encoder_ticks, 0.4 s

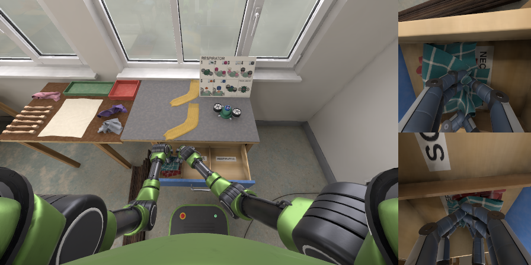R joints -39 14 61 -12 -33 -125, 481 152 658, -7 41 -91, -100 -2 7, 0, tips 0 -8 144, 12 3 146, -12 3 146. L joints 0 1 76 6 -48 169, 484 218 633, -17 2 -98, 97 -14 -17, 0, tips 0 9 146, 12 -3 146, -12 -3 147. Torso joints 609. Base. Head 0 57. Camera 103 1 1601, 54 0 -84, 0 -100 0
1603,2204,2739,1908,1667,629,0,0,-8,144,12,3,146,-12,3,146,2050,2062,2916,2112,1503,3971,0,0,9,146,12,-3,146,-12,-3,147,609,0,0,2048,2049,2699

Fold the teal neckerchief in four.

1594,2208,2733,1891,1665,654,0,0,16,130,12,-15,136,-12,-16,135,2061,2061,2916,2118,1503,3957,0,0,-20,129,12,17,135,-12,18,135,609,0,0,2048,2049,2699
